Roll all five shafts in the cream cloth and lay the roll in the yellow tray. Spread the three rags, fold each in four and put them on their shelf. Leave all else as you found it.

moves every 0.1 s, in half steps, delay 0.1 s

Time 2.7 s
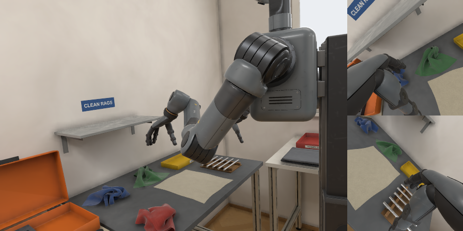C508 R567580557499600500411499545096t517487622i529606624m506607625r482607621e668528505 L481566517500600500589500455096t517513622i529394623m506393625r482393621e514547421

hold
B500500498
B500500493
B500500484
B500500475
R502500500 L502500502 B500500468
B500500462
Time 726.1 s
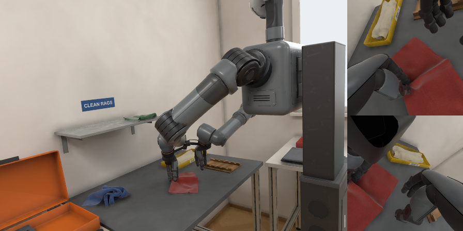C508 R523608543501600500490500600041t517518623i526575625m506575625r485576621e598542568 L491620540506595468498468405000t515462624i524450625m506446625r487453621e495535450

R472518489500508502500 L500500502480498497500
R472516489500508502500 L500500504482498499500
R473516487500508500500 L500500504482500499500
R473516487500506500500e471500473 L500500502480500497500
R476516491500506500500e475498477 L500500502482498497500
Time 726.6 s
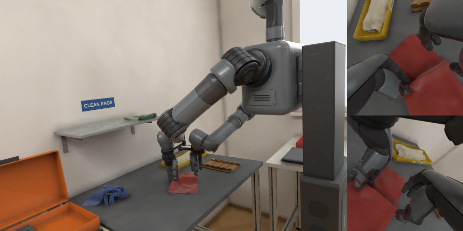C508 R515613539501600500498500600041t517518623i526575625m506575625r485576621e590543560 L491620540509586450498450413000t515462624i524450625m506446625r487453621e496535460

R482512493 L500500502486498499500
R488506493500502502500 L500500502490500500500
hold
hold
hold
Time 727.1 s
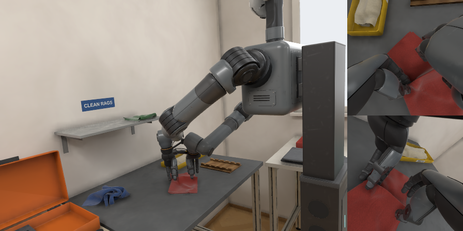C508 R512615538500600500501500600041t517518623i526575625m506575625r485576621e588543557 L491620541510582444498443418000t515462624i524450625m506446625r487453621e497535465

R498510500500502500500
R496522500
R498524500
R500520500
R500512500
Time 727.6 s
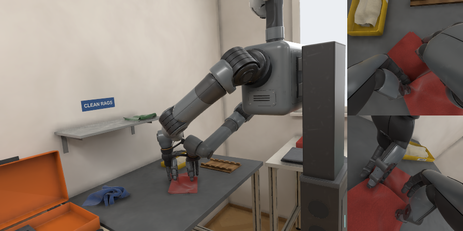C508 R512620538500600500501500600041t517518623i526575625m506575625r485576621e587544554 L490620540510582444498444417000t515462624i524450625m506446625r487453621e497535465

hold
hold
hold
R502504500
R502512500
R500514500
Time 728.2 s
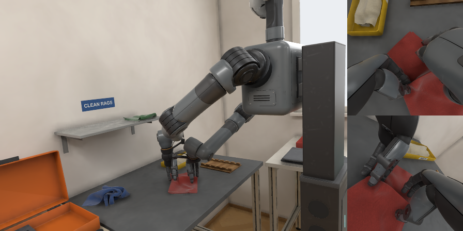C508 R512621538500600500501500600041t517518623i526575625m506575625r485576621e587545553 L490620540510582444498444417000t515462624i524450625m506446625r487453621e497535465

R500512500
R500510500
hold
hold
Rt500500501m500501501
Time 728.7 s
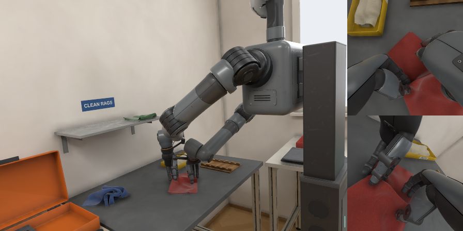C508 R512622538500600500501500600041t517518623i526575625m506575624r485576621e587545553 L491620540509582444498444417000t515462624i524450625m506446625r487453621e497535465

hold
hold
Ri500501500
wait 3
R502508500t501499500m500502501
hold
hold
Rt500505500i500495500m500495500r500494500
hold
Rt500505500i500495500m500495500r500494500
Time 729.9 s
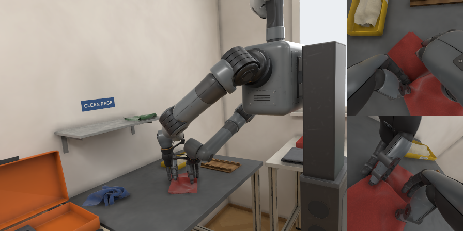C508 R512622538500600500501500600037t517519624i526573625m506573624r485572621e587545553 L491620540510582444498444417000t515462624i524450625m506446625r487453621e497535465

Rt500505500i500496500m500495500r501494500
Rt500505500i500496500m500495500r501494500
R502510502t501506500i500495500m500495500r501494500
Rt501506499i500495500m500496500r501494500
Rt501507499i500495500m500496500r501494500
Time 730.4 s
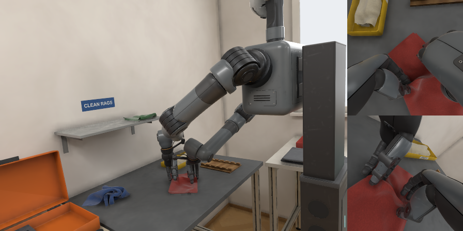C508 R512622538500600500501500600026t516524624i525566625m506565624r486563621e587545553 L491620540510582444498444417000t515462624i524450625m506446625r487453621e497535465

R502508502i500495500m500496500r501494500
Rt500504500i500495500m500496500r501494499
Rt500504500i500495500m500496500r501494499
Rt500504500i500495500m500496500r501494500
R502510500t500504500i500495500m500496501
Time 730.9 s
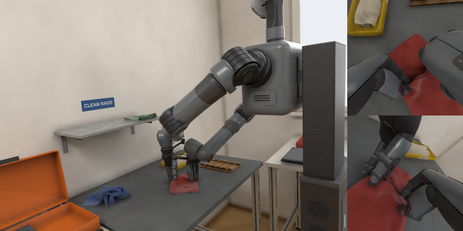C508 R512622538500600500501500600012t517530623i525559625m506559624r487553621e587545553 L491620540510582444498444417000t515462624i524450625m506446625r487453621e497535465

Rt500504500i499495500m500496501r500495500
Rt500505500i499494500m500496500
R502508498t500505500i499494500m500495500
Rt500506500i499493499m500495500
Rt500507500m500495500
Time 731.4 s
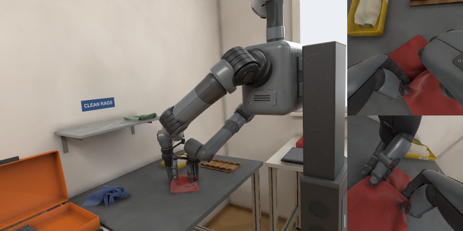C508 R512622539500600501501499600002t516534624i524553626m506553625r487548621e587545553 L491620540510582444498444417000t515462624i524450625m506446625r487453621e497535465

R502510498t501508498i499494498m500498499
Rt503521493i499487495m500494497
R502510498t504532486i498481491m500490495
Rt505535484i498479490m500489495
R502508500
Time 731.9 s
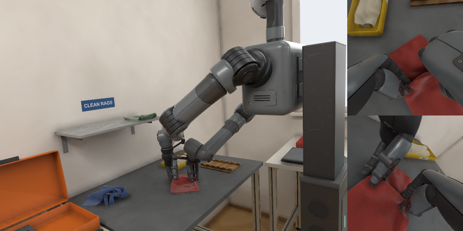C508 R511622538500600500501500600000t515536624i524551625m506551625r487548621e587545553 L491620540510582444498444417000t515462624i524450625m506446625r487453621e497535465

hold
hold
hold
R502510500
hold
hold
hold
R502508500
hold
hold
R502510500
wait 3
R502492500500500502500 L500484500500500502500
R502474500504500504500 L500466498502502504500
R502456502506500504500m500489494 L502454498504502506500
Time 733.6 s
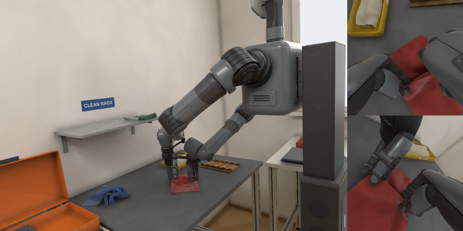C508 R512619539499600501501499600000t515536624i524551625m506551625r487548621e588545554 L491616540508583444499444417000t515462624i524450625m506446625r487453621e496534463

R502446502506500504500 L502448496504502504500
R500444500506500504500 L502446498504502504500
R500444502506500504500e497484520 L500446500502500502500
R498444502504498502500 L498446500
R498446502504498500500 L498446500502498500500
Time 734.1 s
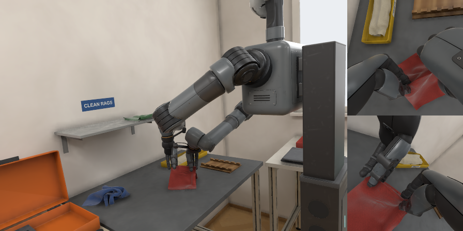C508 R512604539495600506501494600000t515536624i524551625m506551625r487548621e588542560 L491602540505584447500447415000t515462624i524450625m506446625r487453621e491529458

R498446500 L498448500502496500500
R498444500504498498500 L498448498502496500500
R496444504506494498500 L494450498504492500500
R494450506506490500500e491478520 L490454500508488500500
R490460508508486500500 L488466497508484500500
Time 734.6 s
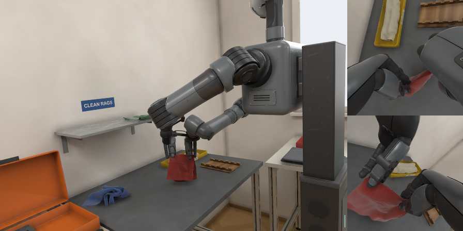C508 R511589540494599510496489599000t515536624i524551625m506551625r487548621e587538564 L489588540508587451506451413000t515462624i524450625m506446625r487453621e488525453

R488470509510484500500 L488476497508484500500
R488478509510484500500 L488482497508484500500
R488482509508482500500 L488484497508484500500
R488480511508482502500 L490482498508482500500e495492480
R488482511508484502500 L490482498508482502500
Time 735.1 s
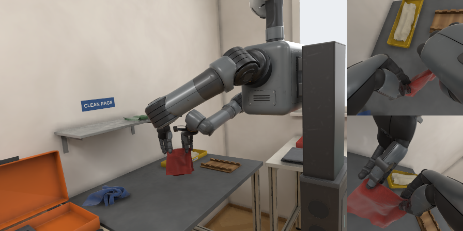C508 R507582544491598519479480596000t515536624i524551625m506551625r487548621e586532568 L486582540515591461522459412000t515462624i524450625m506446625r487453621e487523447

R488484511508484502500 L488484497508484502500
R486486511508482502500 L488486499508484502500
R486486511508482502500 L490488500506482502500
R488488511508482504500 L490490500506482502500
R488490511506482504500 L490492500506484502500
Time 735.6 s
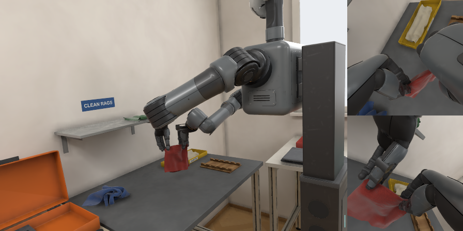C508 R503578547485596524464472589000t515536624i524551625m506551625r487548621e586528573 L483578540518594470537465414000t515462624i524450625m506446625r487453621e487523442

R486492511506482502500e503476520 L490492500506484502500
R485492513506482502500 L490492500506482502500
R485490513506482504500 L490492500506482504500
R490494512504484502500 L492492500504486504500
R492494508504488502500 L494494500502490502500
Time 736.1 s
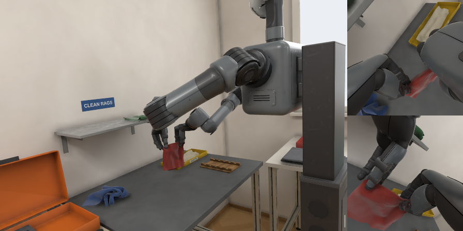C508 R499577550479594525452467581000t516537624i524551625m506551625r487548621e587523577 L481577540519595477549470418000t515462624i524450625m506446625r487453621e487523440

L498496500502494500500
hold
R500500500
hold
L500500500
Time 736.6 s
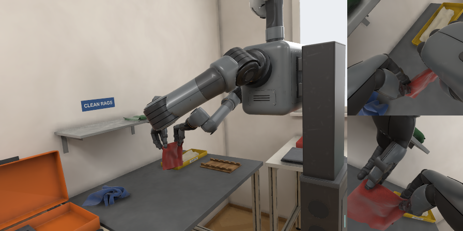C508 R498576550478594526450466580000t516537624i524551625m506551625r487548621e588522578 L481576540520596478551471419000t515462624i524450625m506446625r487453621e487524439

hold
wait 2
R500500500500498500500
hold
B500500504
B500500517
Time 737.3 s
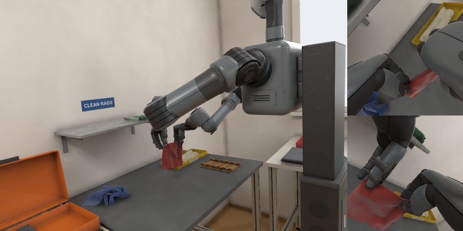C508 R498576550478594526449466579000t516537624i524551625m506551625r487548621e588522578 L480576540520596478551471419000t515462624i524450625m506446625r487453621e488524439

B500500535
R498498496 L498500496 B500500552
R496498492 L496500492 B500500562
B500500566
R500500498 B500500564
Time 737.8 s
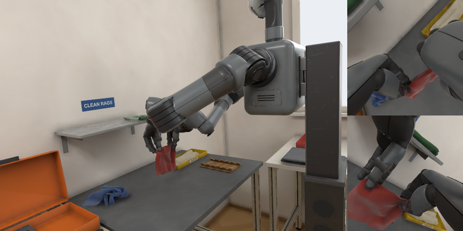C508 R487576531474594522437466570000t516537624i524551625m506551625r487548621e568522573 L471576518523596482564471429000t515462624i524450625m506446625r487453621e496524417

B500500557
B500500545
B500500529
L500500504 B500500512
R502500504
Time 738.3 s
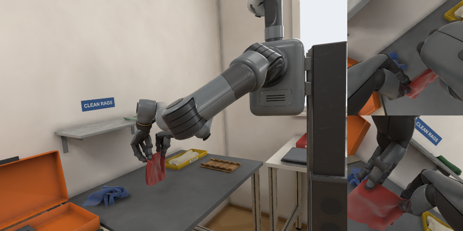C508 R478576510470594517426466558000t516537624i524551625m506551625r487548621e553522566 L465576494526596486575471441000t515462624i524450625m506446625r487453621e505524401

R502500506
hold
hold
L500500498
hold
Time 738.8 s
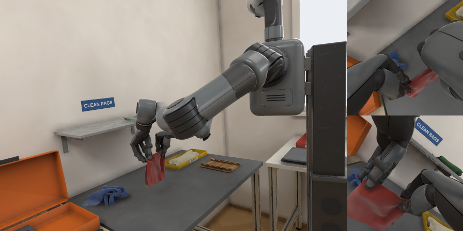C508 R478576511470594517426466559000t516537624i524551625m506551625r487548621e554522566 L465576495526596486575471441000t515462624i524450625m506446625r487453621e504524402

hold
hold
hold
hold
R500496498 L500496500
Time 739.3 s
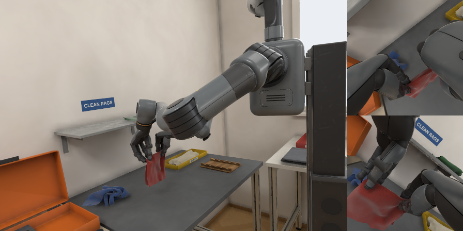C508 R478576511470594517426466559000t516537624i524551625m506551625r487548621e554522566 L465576495526596486575471441000t515462624i524450625m506446625r487453621e504524402

R500486500e500486500 L500486500e500486500
R500470500e500470500 L500470500e500470500
R502456500e500460500 L500456500e500458500
R502448500e500456502 L502448500e498454500
R500450500e500456502 L502450498e498456498
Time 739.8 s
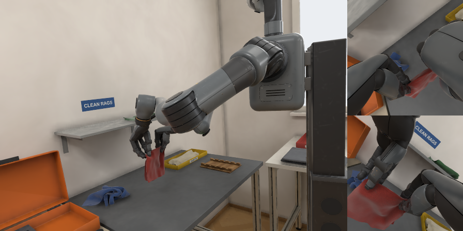C508 R478568511470594517426466558000t516537624i524551625m506551625r487548621e554514567 L465569495526596486575471441000t515462624i524450625m506446625r487453621e504515402

R500458500e500460500 L500458498e500460500
R500462500e500460500 L500462500e500462500
R500462500e500460500 L500464500e500462500
R500462500e500462500 L500462500e500462500
R502462500e500462500 L500462500e500462500
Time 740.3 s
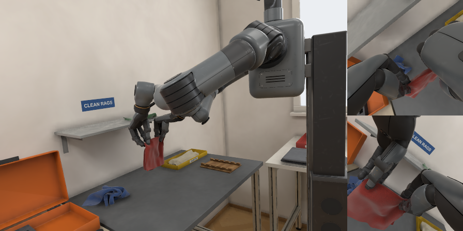C508 R478557511470594517426466558000t516537624i524551625m506551625r487548621e553503567 L465557495526596486575471441000t515462624i524450625m506446625r487453621e504504402

R502462500e500462500 L502462500e500462500
R500466500e500462500 L502466500e502464500
R500476500e502468498 L500478500e502468500
Re502484498 L500492500
L500498500
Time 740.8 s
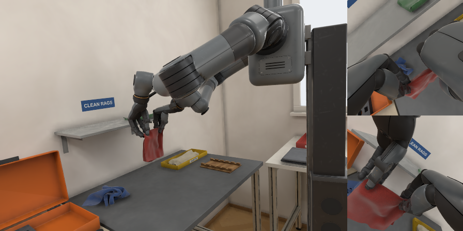C508 R478548510470594517426466558000t516537624i524551625m506551625r487548621e554494566 L465549495526596486575471441000t515462624i524450625m506446625r487453621e505496402

hold
hold
hold
hold
hold
